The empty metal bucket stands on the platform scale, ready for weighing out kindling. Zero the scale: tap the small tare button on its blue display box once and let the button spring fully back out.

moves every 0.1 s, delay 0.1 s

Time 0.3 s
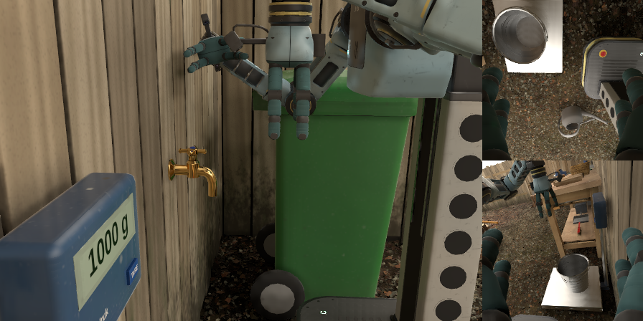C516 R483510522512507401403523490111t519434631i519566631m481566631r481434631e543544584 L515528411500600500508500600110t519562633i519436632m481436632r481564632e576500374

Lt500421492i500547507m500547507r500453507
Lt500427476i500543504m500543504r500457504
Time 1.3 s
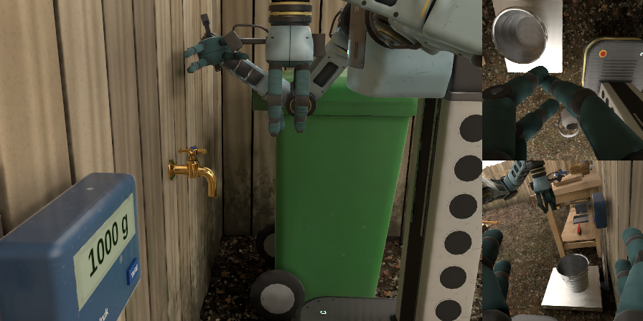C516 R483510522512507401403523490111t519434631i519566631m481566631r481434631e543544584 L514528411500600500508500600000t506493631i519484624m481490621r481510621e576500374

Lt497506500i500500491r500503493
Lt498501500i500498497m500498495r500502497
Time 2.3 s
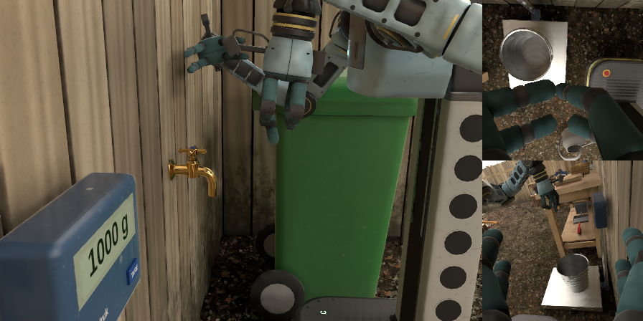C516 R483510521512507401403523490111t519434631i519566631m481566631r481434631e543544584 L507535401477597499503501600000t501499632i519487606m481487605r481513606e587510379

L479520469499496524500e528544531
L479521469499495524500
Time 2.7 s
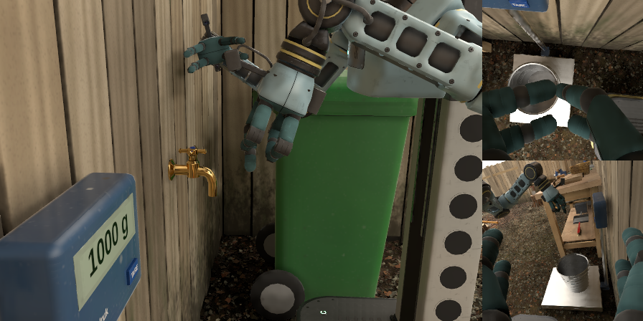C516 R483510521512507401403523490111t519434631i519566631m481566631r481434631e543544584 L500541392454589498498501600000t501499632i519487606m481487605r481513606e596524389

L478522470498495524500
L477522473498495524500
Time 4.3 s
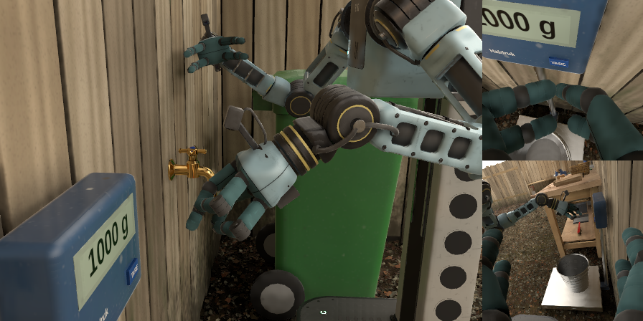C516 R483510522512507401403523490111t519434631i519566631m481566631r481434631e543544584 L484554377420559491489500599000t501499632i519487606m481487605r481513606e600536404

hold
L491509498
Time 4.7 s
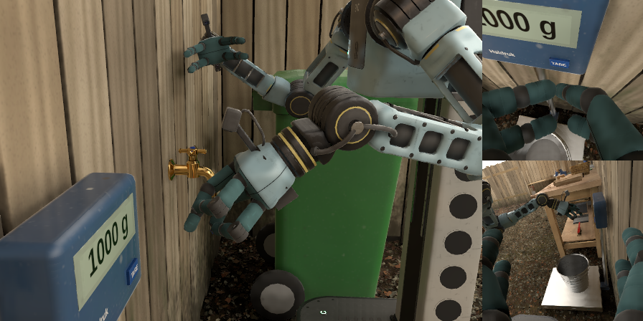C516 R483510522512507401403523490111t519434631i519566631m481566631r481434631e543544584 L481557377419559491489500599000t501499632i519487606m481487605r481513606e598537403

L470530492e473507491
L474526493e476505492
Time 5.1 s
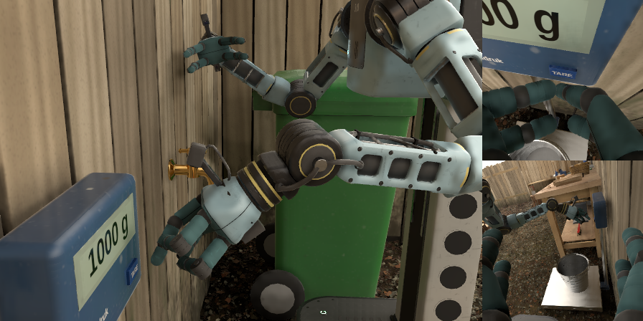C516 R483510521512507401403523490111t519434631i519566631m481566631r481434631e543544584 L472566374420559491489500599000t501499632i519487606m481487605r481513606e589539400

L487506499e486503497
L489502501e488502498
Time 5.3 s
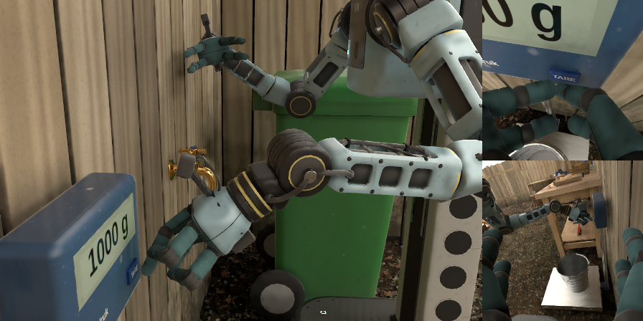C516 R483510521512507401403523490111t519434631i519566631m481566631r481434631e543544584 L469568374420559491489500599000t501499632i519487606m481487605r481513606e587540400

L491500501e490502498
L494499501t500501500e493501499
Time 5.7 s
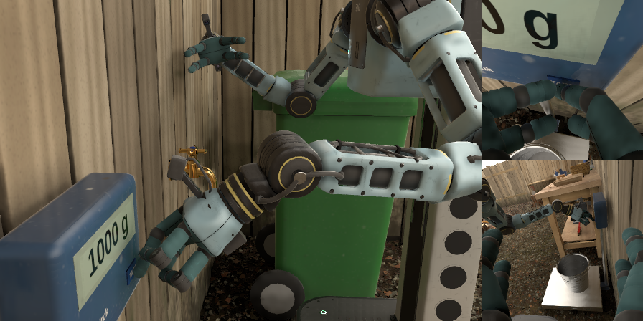C516 R483510521512507401403523490111t519434631i519566631m481566631r481434631e543544584 L468568374420559491489500599000t501498631i519487606m481487605r481513606e585540399

R500500500 L497499499t500503501
hold
Lt500504502
L497499500
L503499500t500504502
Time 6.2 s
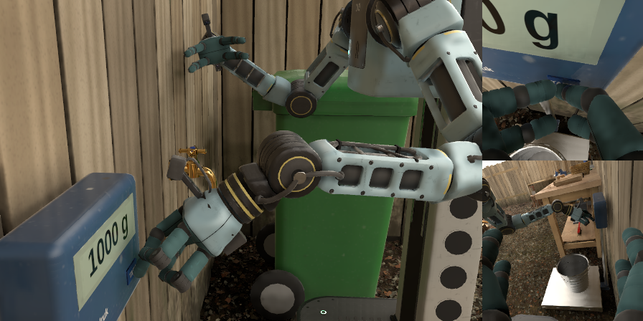C516 R484510521512507401403523490111t519434631i519566631m481566631r481434631e543544584 L468568374420559491489500599000t501498632i519487606m481487605r481513606e585540399

L511498500
L525495501t500504501
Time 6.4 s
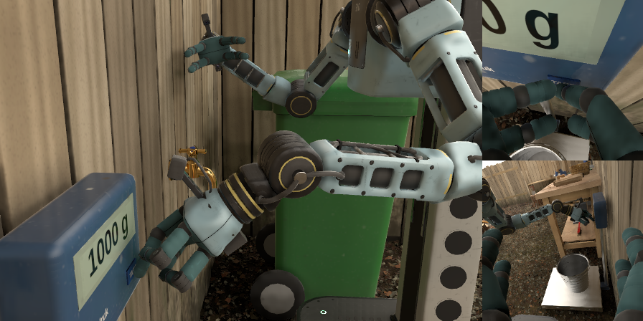C516 R483510521512507401403523490111t519434631i519566631m481566631r481434631e543544584 L469568374420559491489500599000t501501633i519487606m481487605r481513606e586540400

L538490503t501503501
L549481506t500499500
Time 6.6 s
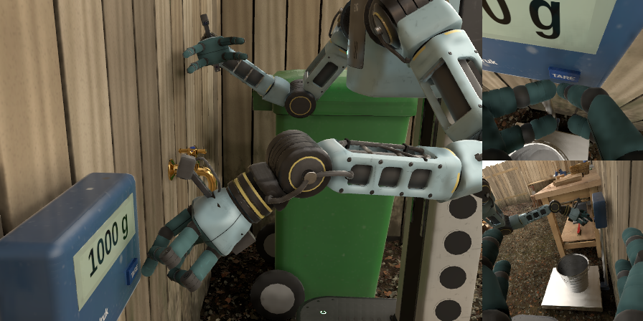C516 R483510521512507401403523490111t519434631i519566631m481566631r481434631e543544584 L474567374420559491489500599000t501502633i519487606m481487605r481513606e592539401

R502499501 L552475510t500498499
L550470514e546481518
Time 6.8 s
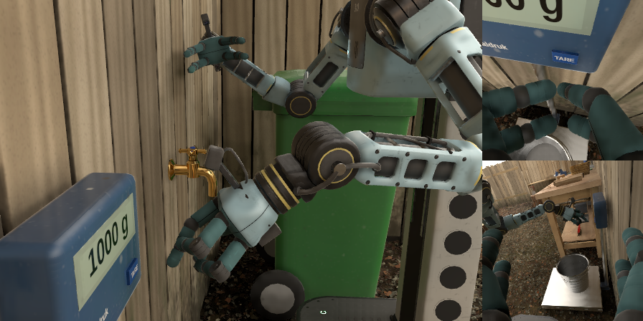C516 R483510521512507401403523490111t519434631i519566631m481566631r481434631e543544583 L486562376419559490488500599000t501500633i519487606m481487605r481513606e600537405

L545469515e539486523
L536473513e527494526
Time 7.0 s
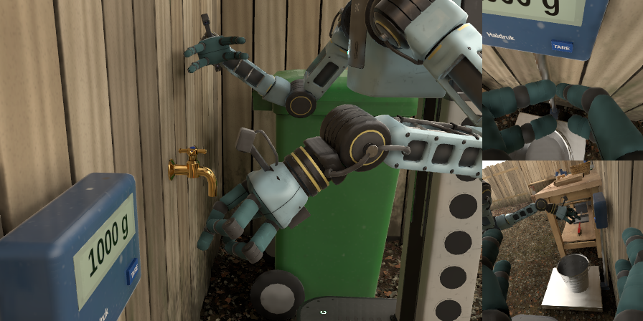C516 R483510521512507401403523490111t519434631i519566631m481566631r481434631e543544583 L493556378420559490488501599000t501500632i519487606m481487605r481513606e607534408

L528479510e518499523
L516487506e510499514
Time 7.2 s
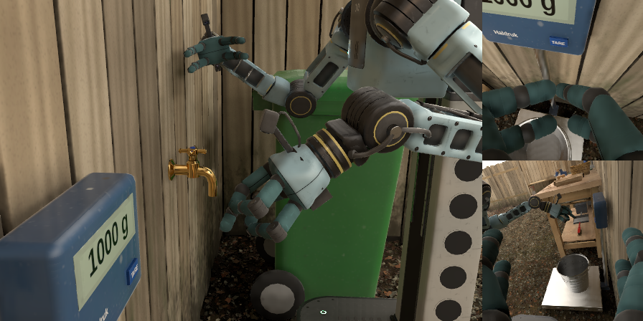C516 R483510522512507401403523490111t519434631i519566631m481566631r481434631e543544583 L498553380420559490489501599000t501500632i519487606m481487605r481513606e611534413

L508494503
hold
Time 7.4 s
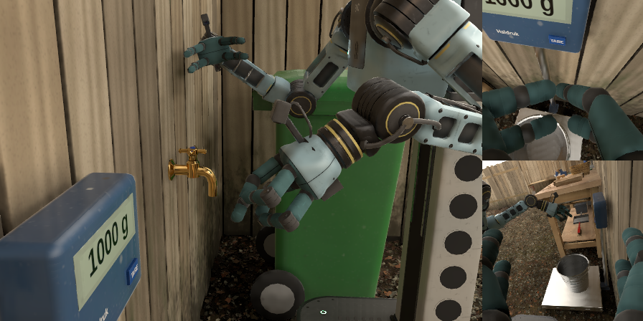C516 R483510522512507401403523490111t519434631i519566631m481566631r481434631e543544584 L498552380420559490489501599000t501500632i519487606m481487605r481513606e612534414

hold
hold
Lt501503501i500498503m500498503r500502503
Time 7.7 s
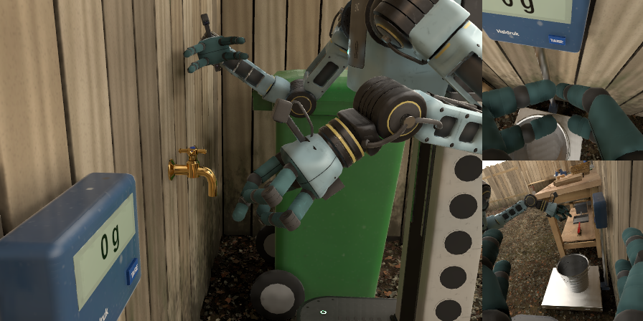C516 R483510521512507401403523490111t519434631i519566631m481566631r481434631e543544583 L499552380420559491489500599000t501500632i519487606m481487605r481513606e612533414

Lt504519505i500488515m500488515r500512515
Lt510541506i500468525m500468525r500532525
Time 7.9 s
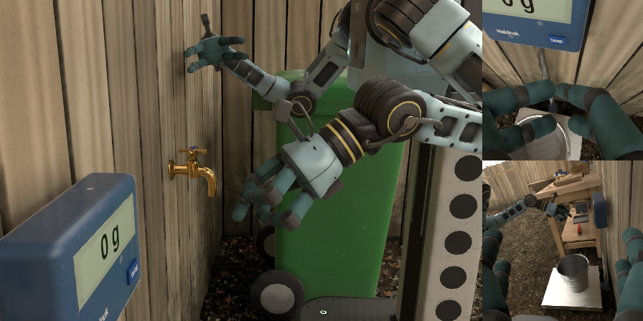C516 R483510521512507401403523490111t519434631i519566631m481566631r481434631e543544583 L499552380420559491489500599013t504511636i519481614m481481614r481518614e612533414

Lt514556499i500457522m500457522r500544522
Lt512546495i500462513m500462513r500538513
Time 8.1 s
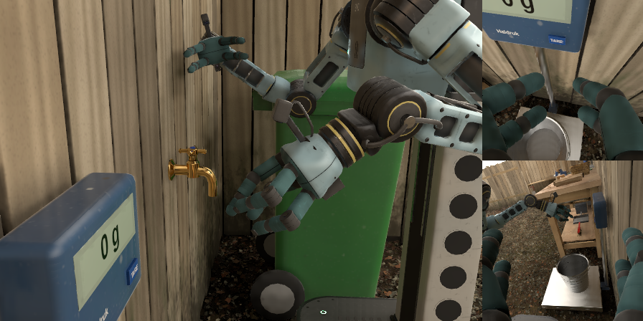C516 R483510521512507401403523490111t519434631i519566631m481566631r481434631e543544583 L499552380420559491489500599060t510537638i519462629m481462628r481538629e612533414

Lr500524503
Lt504512496i500485499m500485500r500514499
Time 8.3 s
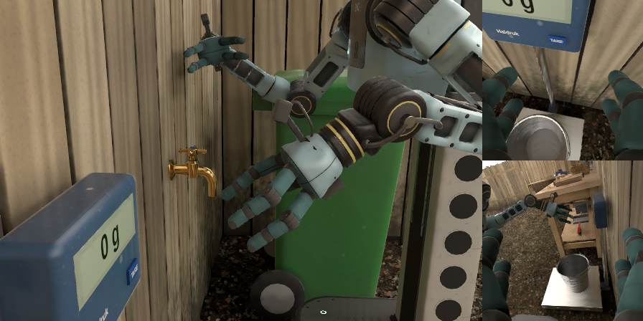C516 R483510521512507401403523490111t519434631i519566631m481566631r481434631e543544584 L499552380420559491489500599103t517561633i519442632m481442632r481558633e612533414

Lm500492499
hold
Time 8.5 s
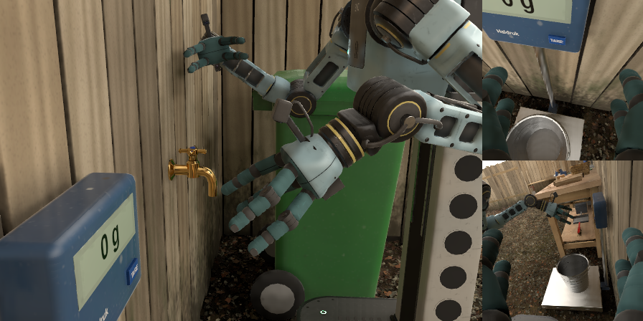C516 R483510521512507401403523490111t519434631i519566631m481566631r481434631e543544584 L499552380420559491489500599112t518565632i519435631m481435632r481565631e612533414

hold
hold
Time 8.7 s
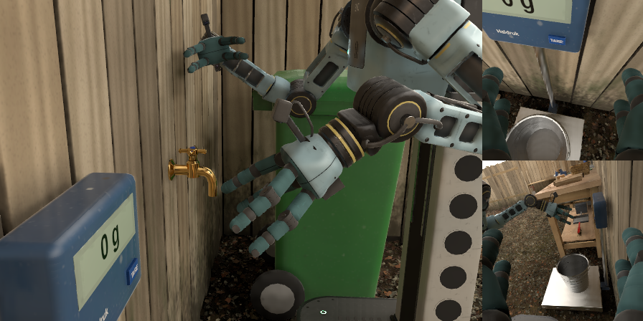C516 R483510521512507401403523490111t519434631i519566631m481566631r481434631e543544584 L499552380420559491489500599112t518566632i519434631m481434631r481565631e612533414

hold
hold
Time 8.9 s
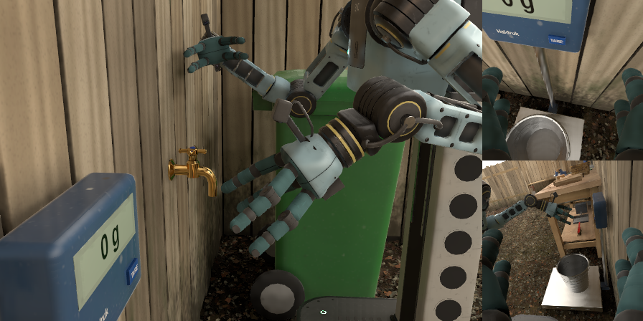C516 R483510521512507401403523490111t519434631i519566631m481566631r481434631e543544584 L499552380420559491489500599112t518566632i519434631m481434631r481565631e612533414

hold
hold
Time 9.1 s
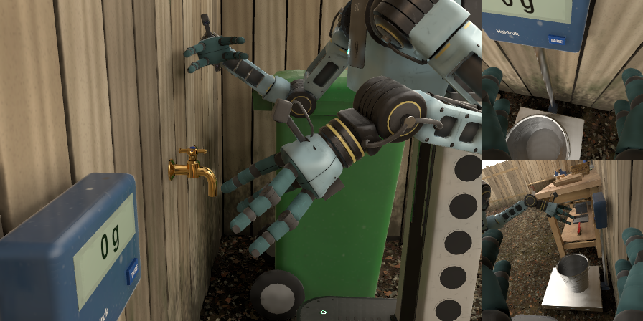C516 R483510521512507401403523490111t519434631i519566631m481566631r481434631e543544583 L499552380420559491489500599112t518566632i519434631m481434631r481565631e612533414

hold
hold
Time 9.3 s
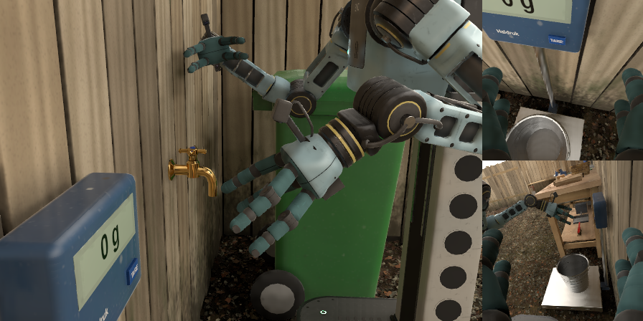C516 R483510521512507401403523490111t519434631i519566631m481566631r481434631e543544583 L499552380420559491489500599112t518566632i519434631m481434631r481565631e612533414

done
